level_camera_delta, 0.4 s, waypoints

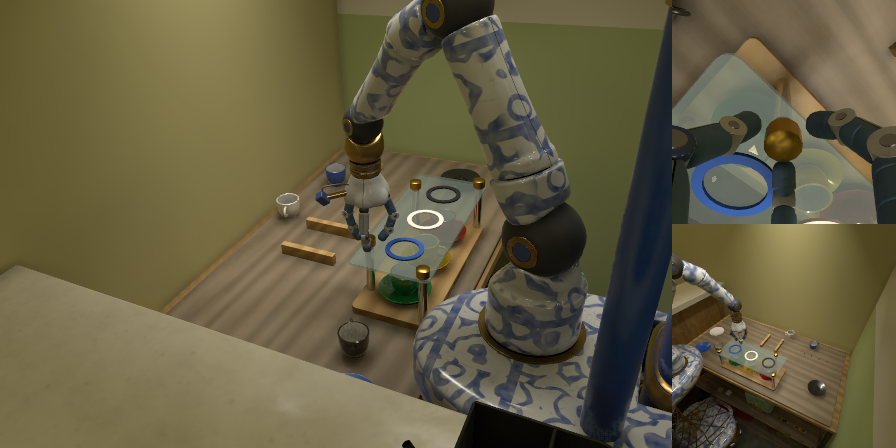R 20 675 1017, 0 100 0, 20 0 98, 37, tips 0 -27 147, 23 13 147, -23 14 146. Base. Camera 839, -4 53 85, 100 7 0

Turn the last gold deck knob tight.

R500500499500393501501t500500500i500500500m500500500
